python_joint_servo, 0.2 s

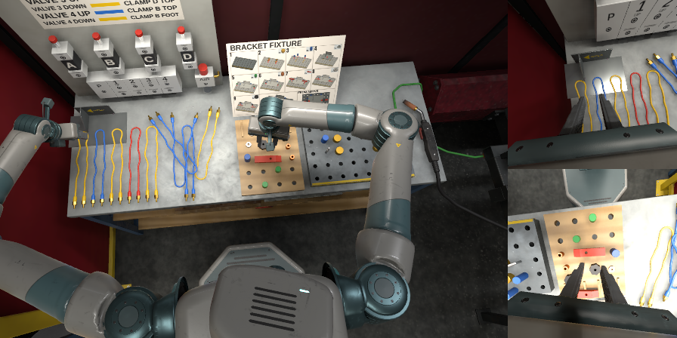R joints 77 27 -93 103 -104 84 -89, 571 -89 96, 0 0 -100, 26 97 0, 39. L joints 80 69 -98 83 -97 56 17, 657 581 107, 31 0 -95, 1 -100 0, 34. Torso joints 791. Base. Camera 146 15 1199, 29 -4 -96, -9 -100 2
right.servo_j([1.341, 0.476, -1.616, 1.789, -1.811, 1.468, -1.552])
right.gripper.move(0.039)
left.servo_j([1.404, 1.200, -1.705, 1.443, -1.693, 0.971, 0.301])
left.gripper.move(0.034)
torso.move(0.791)
base.move(0.000, 0.000, 0.000)

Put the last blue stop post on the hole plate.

right.servo_j([1.327, 0.364, -1.620, 1.772, -1.829, 1.481, -1.460])
left.servo_j([1.405, 1.200, -1.705, 1.444, -1.694, 0.972, 0.302])
